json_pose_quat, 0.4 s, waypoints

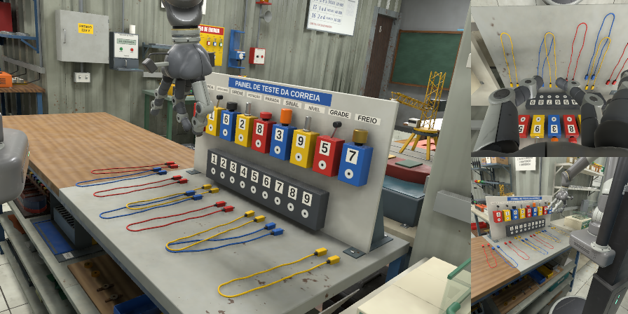R 499 3 303, 14 3 -99, -21 98 0, 23, tips 0 -24 176, 30 125 157, 0 22 178, -30 125 157. Base. Camera 223 -799 467, 42 87 -27, 90 -42 9
{"arm": {"position": [0.499, 0.003, 0.303], "rotation": [0.069, -0.106, 0.992, 0.009], "gripper": 0.023, "thumb": [0.000, -0.024, 0.176], "index": [0.030, 0.125, 0.157], "middle": [0.000, 0.022, 0.178], "ring": [-0.030, 0.125, 0.157]}, "base": [0.000, 0.000, 0.000]}

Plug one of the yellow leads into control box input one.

{"arm": {"position": [0.500, 0.002, 0.303], "thumb": [0.000, -0.025, 0.176], "index": [0.030, 0.125, 0.156], "ring": [-0.030, 0.125, 0.156]}, "base": [0.008, 0.001, 0.199]}
